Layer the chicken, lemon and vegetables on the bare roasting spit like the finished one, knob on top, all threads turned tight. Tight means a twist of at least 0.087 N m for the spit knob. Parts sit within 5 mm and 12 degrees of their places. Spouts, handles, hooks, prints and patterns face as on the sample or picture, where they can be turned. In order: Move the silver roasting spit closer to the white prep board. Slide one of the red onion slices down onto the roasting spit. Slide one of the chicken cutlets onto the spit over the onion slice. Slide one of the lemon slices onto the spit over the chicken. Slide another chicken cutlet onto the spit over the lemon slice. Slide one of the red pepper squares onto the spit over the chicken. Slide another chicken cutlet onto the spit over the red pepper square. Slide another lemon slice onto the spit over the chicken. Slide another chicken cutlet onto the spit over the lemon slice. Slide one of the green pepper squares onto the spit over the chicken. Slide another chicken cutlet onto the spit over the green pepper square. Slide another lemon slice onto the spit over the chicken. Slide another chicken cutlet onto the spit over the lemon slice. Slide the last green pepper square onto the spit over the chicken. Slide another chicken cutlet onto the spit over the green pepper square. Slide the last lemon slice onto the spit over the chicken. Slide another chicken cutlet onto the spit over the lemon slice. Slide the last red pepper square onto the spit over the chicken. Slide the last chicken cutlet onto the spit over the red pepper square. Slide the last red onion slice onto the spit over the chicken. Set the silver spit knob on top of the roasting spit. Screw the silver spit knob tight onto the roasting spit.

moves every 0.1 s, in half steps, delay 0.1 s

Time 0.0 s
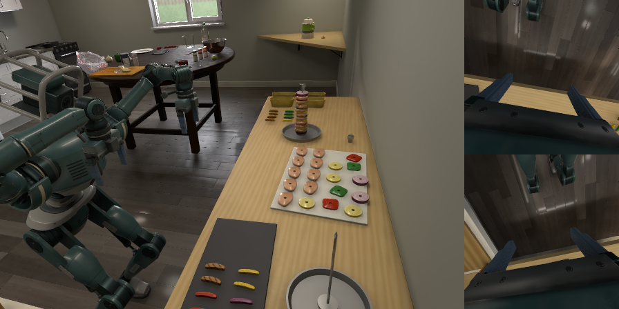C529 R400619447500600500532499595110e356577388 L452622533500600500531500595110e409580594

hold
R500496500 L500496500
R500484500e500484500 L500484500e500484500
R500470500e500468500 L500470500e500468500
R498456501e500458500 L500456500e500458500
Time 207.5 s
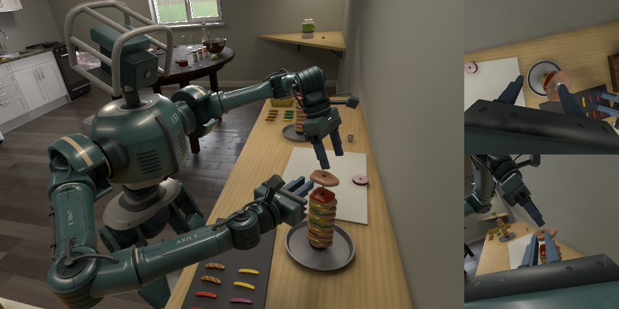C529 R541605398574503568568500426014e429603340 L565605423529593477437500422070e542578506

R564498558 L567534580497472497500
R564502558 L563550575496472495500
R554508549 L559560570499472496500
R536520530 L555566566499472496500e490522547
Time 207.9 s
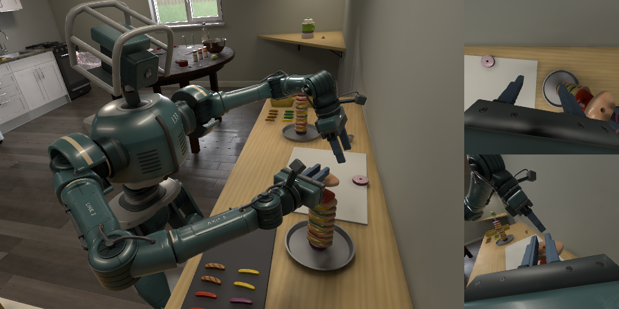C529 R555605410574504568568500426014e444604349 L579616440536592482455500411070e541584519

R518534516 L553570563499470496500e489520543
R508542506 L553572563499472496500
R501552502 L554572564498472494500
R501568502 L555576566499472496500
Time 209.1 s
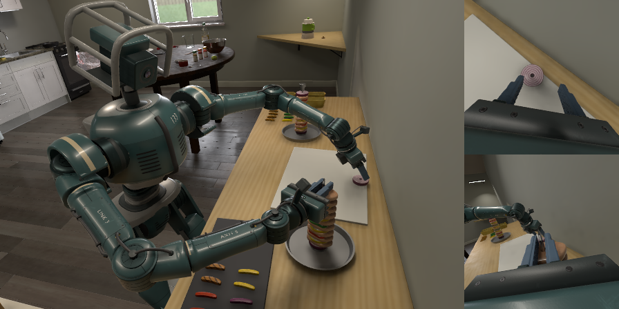C529 R557620412574502567567499426014e445616354 L611662482548587508517500401070e536598532

L522528523500490497500
L512516511500494500500
hold
hold
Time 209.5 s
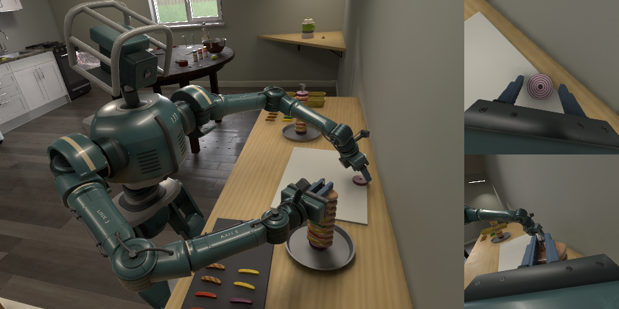C529 R557620412574502567567499426014e445616355 L614665486549587511522500402070e537599531

hold
hold
hold
hold
hold
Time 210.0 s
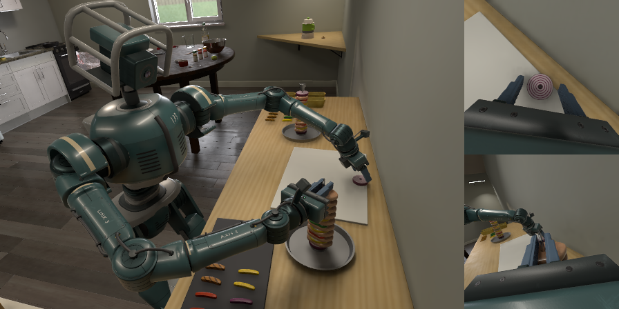C529 R557620412574502567567499426014e445616355 L614665485549587511522500402070e537599531

L504504499
hold
hold
hold
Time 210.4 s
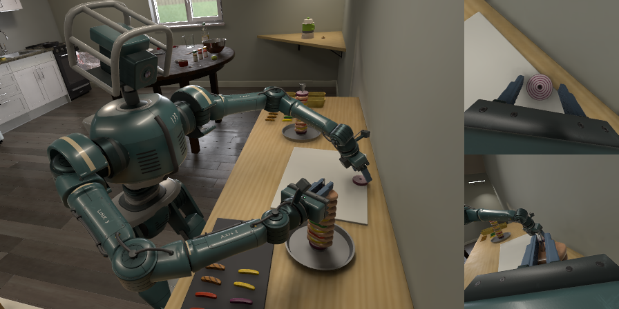C529 R557620412574502567567499426014e445616355 L615665485549587511522500402070e537599530

L503518500500500500497
L503534500500500500496
L503534500
L504524499
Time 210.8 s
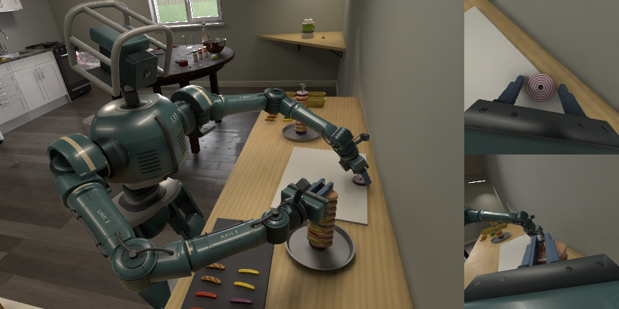C529 R557620412574502567567499426014e445616355 L615670486549586511522500402070e537601529

L503514497
hold
L503504500500500500497
hold
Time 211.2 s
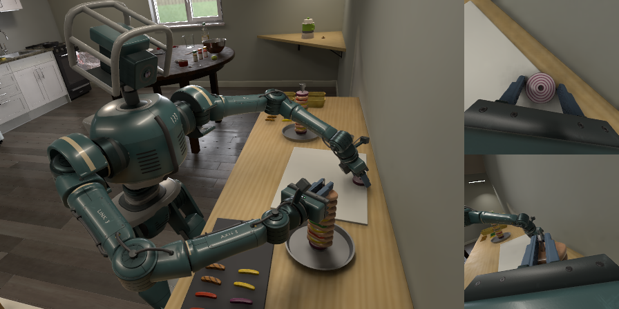C529 R557620412574502567567499426014e445616355 L615672485549586511522500402063e537602529

L503504500500500500497
hold
L502504499500500500497
hold
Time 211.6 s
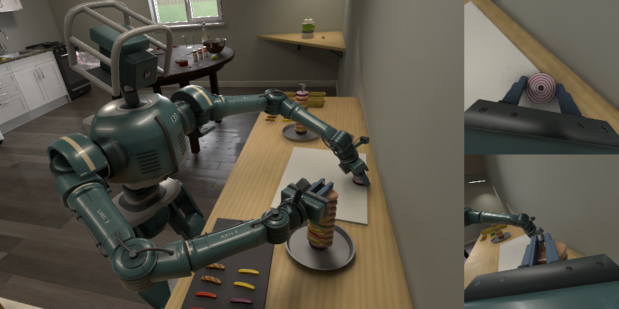C529 R557620412574502567567499426014e445616355 L615672485549586511522500402057e537602529

hold
R500508500 L502482499
R496490495 L496460495498502501497
R484472484 L481446477498512501496
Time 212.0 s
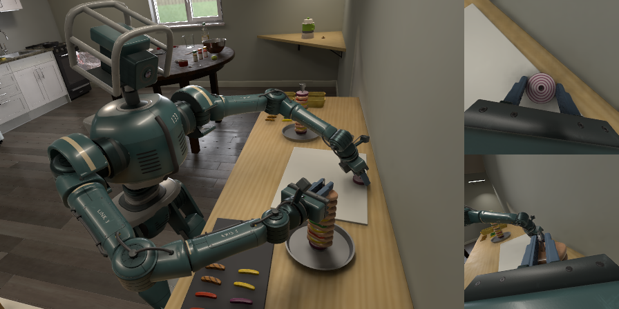C529 R557619412574503567567500426014e445615354 L615668485549586510521500402056e537600530

R470460473 L462442461500524500500
R451460457e454464455 L451438447502532499500
R439462446e436466449 L444440443500534500500
R437464443e436470455 L440438441500536500496
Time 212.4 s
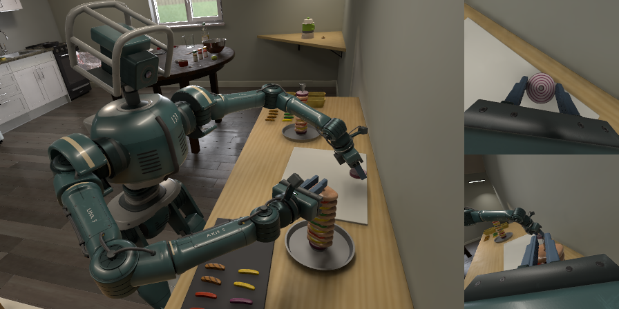C529 R547610403574504567567500426014e435607344 L605655474550586500500500400055e535596535

R445468450 L440436441500536500509
R459476464 L440438438501536502500
R476486478 L441440440501536502500
R489494491 L441438440500536500500
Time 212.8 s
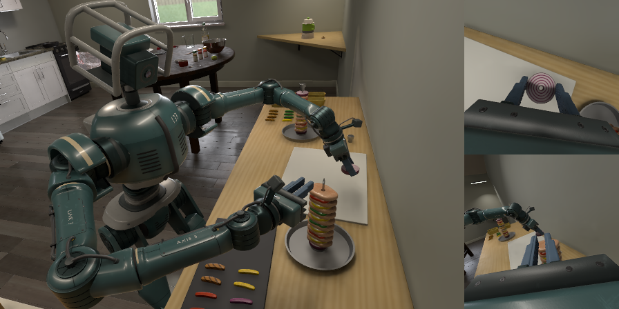C529 R538605395574504567567500426014e426603339 L592641461548586487473501404055e534593536

L439438439500536500500
L437438438498536501500e506476485
L439440439498536501500
L437442438500536500500
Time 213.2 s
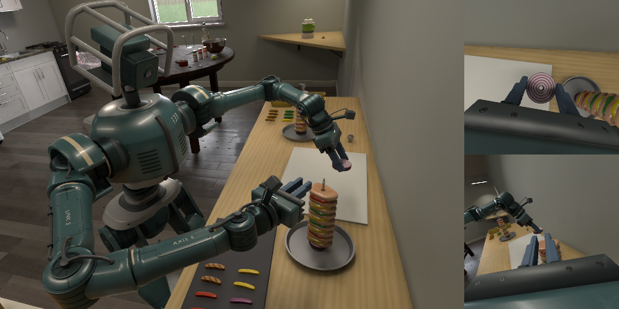C529 R538605395574503567567500426014e425603338 L578627447543586473447500415055e536589533

R500502500 L434444437500536500500
L433448436500536500500
L432452434500536500500
L436458439501532502500
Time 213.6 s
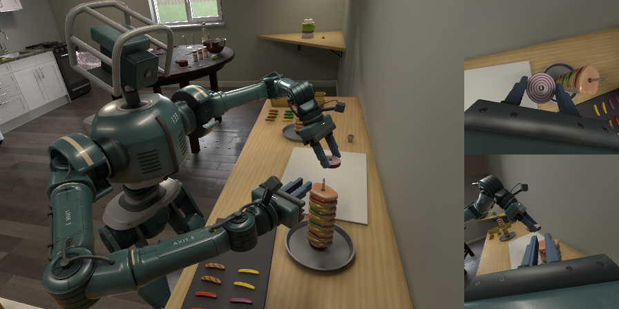C529 R538605395574503567567500426014e425603338 L564615433534586463427500432055e539585526

L440464444500530500500
L455476459500522500500
L473486473498514501500
L488494489498506501500
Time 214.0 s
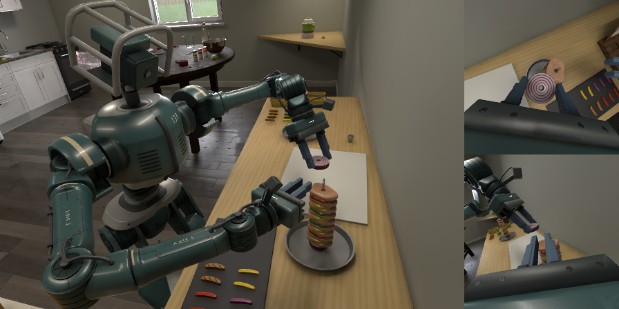C529 R538605395574503567567500426014e425603338 L554610424528587459416501445055e540583519

L497498497
hold
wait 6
L498498501
hold
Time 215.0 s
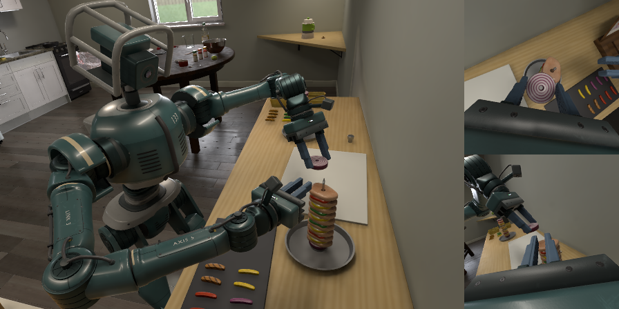C529 R538605395574503567567500426014e425603338 L554609423527586458416500446055e541583518

hold
hold
L500500482e501488483
L502502462e506490464
L502502446e507490447
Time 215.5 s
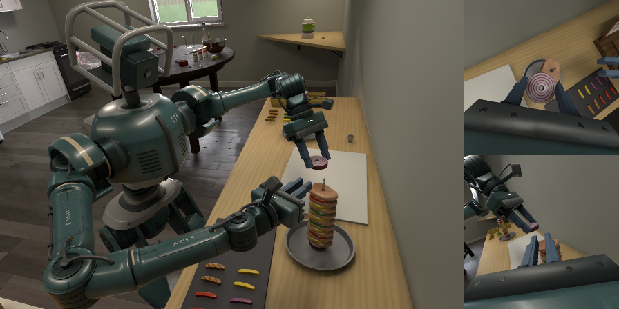C529 R538605395574503567567500426014e425603338 L554609421527586458416500446055e541581515

L504502442e506492445
L503504453e504496455
L501510470e502502472
L501514486e503508487
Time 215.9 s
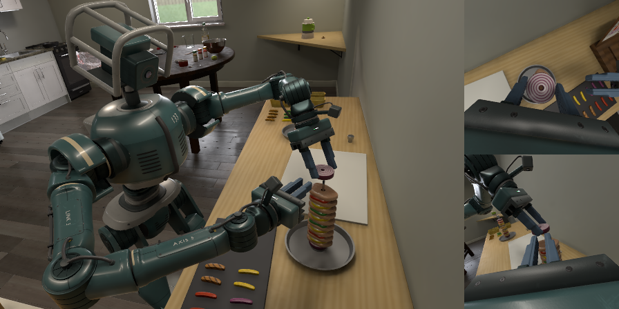C529 R538605395574503567567500426014e425604338 L554609411527587458416500446055e542580506

L500514494e502508496
L500508500
hold
hold
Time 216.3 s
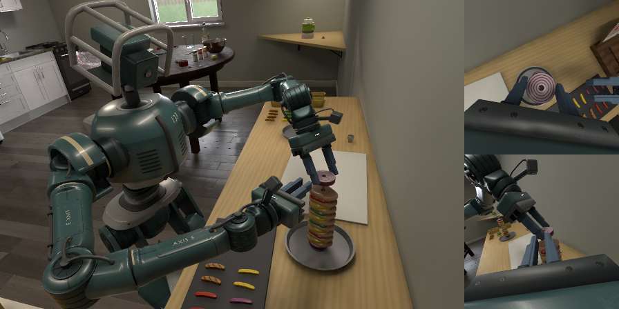C529 R538605395574503567567500426014e425603338 L555612409527586457416500446055e543581505

L500502500500500500510
L500504500500500500508
hold
L500498500
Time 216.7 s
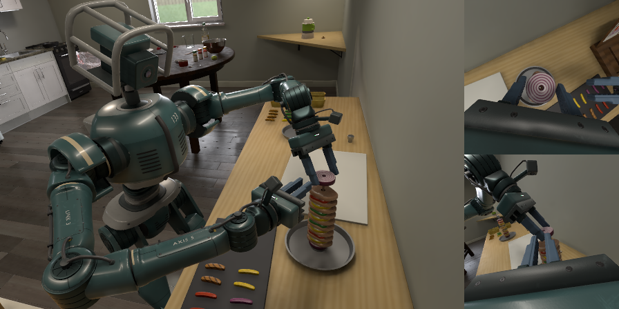C529 R538605395574503567567500426014e425603338 L554613409527586457416500446063e543582505

L501478502
L507460505
L526460515500494500500
R503500503 L550470529499488498500
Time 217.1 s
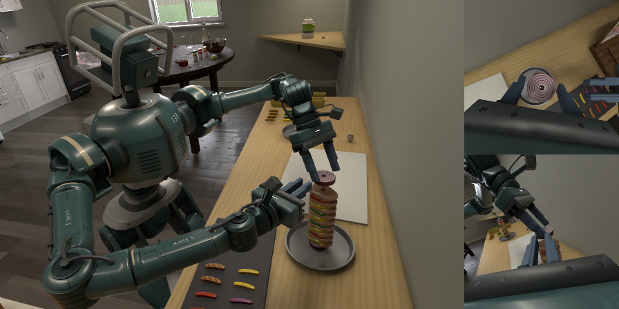C529 R538605395574503567567500426014e425603338 L556607410527586457416500446063e542579505

R518498516 L570482549499482498500
R538496533 L581490565496478498500
R557498552 L578502578495476497500
R567500561 L569514586496476495500
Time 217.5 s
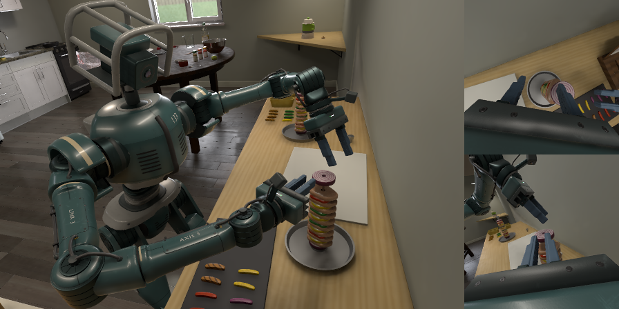C529 R542605398574503568568500426014e430603340 L569604419533585460423500436063e542580512

R566502560 L556526591497476497500
R554508549 L546534595497476497500
R533524530 L540538594497476497500e474518574
R514538514 L538540596497476497500e468512574
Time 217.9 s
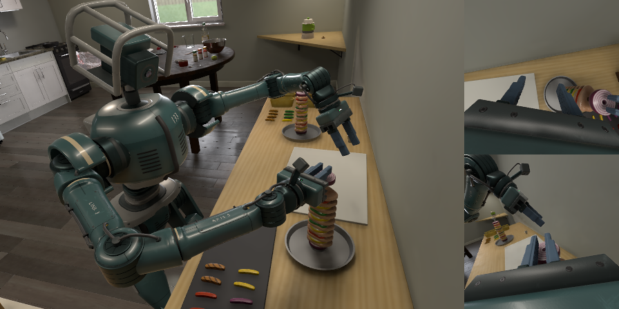C529 R556606412573504568568500426014e445605351 L582610442543583465438500422063e537585531

R504546502 L538540596499476496500e467514567
R502552499 L537540594499476496500
R502552499 L540542594497476497500
R500542497 L540540594497476497500
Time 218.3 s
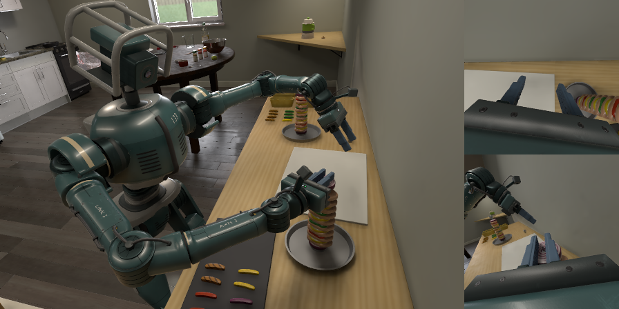C529 R557613413574503568568500426014e446610353 L589617460551581472451500413063e531588542

R500526497 L541540596499476496500
L540540597499476496500
R502520499 L540542597500476497500
L540542594500476497500
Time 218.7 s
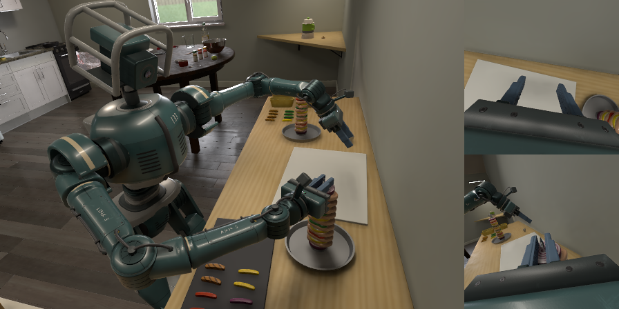C529 R557616413574502568568499426014e446613354 L598627484558579481470500405063e521591555

L541544599499476496500
L540542597499476496500
L540540597499476496500
L540540594499476496500
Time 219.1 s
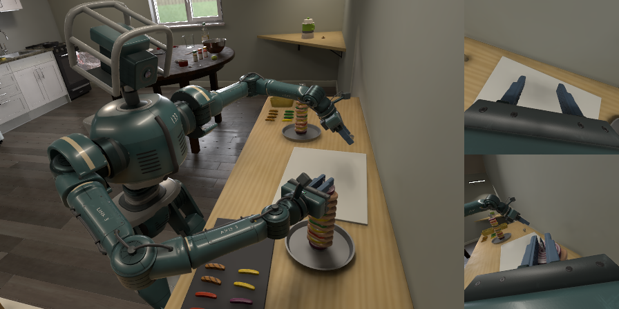C529 R557616413574502567568499426014e446613354 L605635503562578491485500401063e516592559

L540542597500476497500
L540542597500476497500
L540542597500476494500
L537542597500476494500
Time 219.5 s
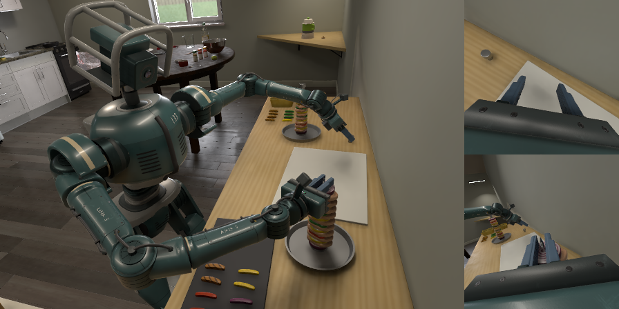C529 R557616413574502567568499426014e446613354 L614644528566575503505500400063e514592561

L537540597502476496500
L540540597502476496500
L538542596502476496500
L536542595502476496500
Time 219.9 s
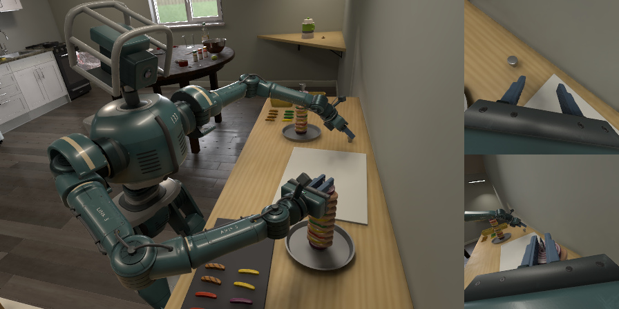C529 R557616413574502567568499426014e446613354 L622653549567573516523500403063e517594558

L535540591500478497500
L534536584500480497500
L526526559500486497500e530510470
L515516534502490499500
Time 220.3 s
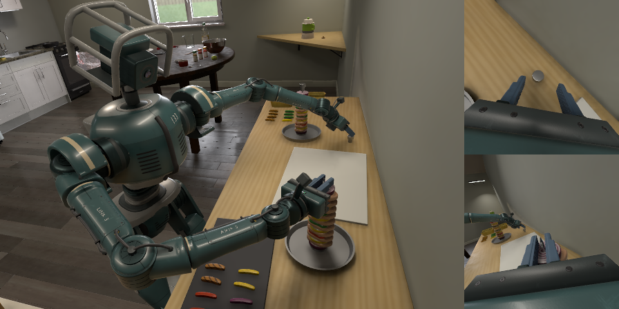C529 R557616413574502567567499426014e446613354 L628661569565571527538500408063e523597552

L509506514
L503506503
hold
hold
